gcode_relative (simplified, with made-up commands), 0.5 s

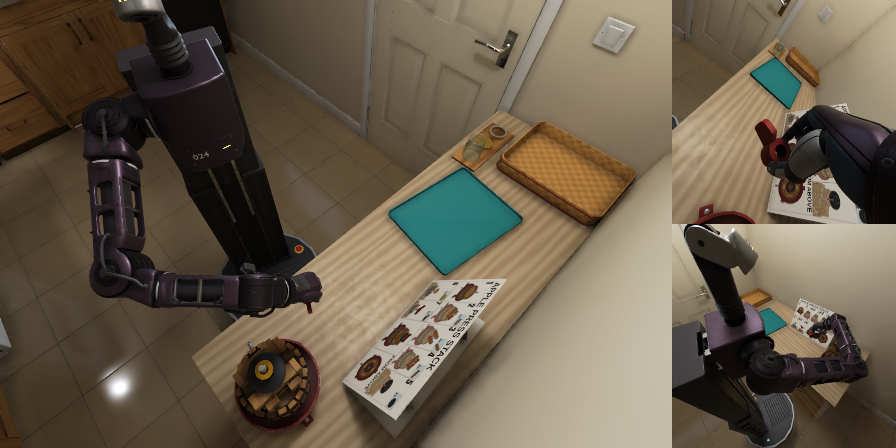R 479 66 279, 0 0 -100, -11 99 0, 16, tips 12 19 104, 12 59 105, 5 38 52, -8 36 47, -19 35 43. Base. Camera 786 10 1066, -48 22 -85, 44 90 -2

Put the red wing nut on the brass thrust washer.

G91 G1 X51.8 Y-76.7 Z40.5 A0.2 B-0.1 C-10.9 S0.9
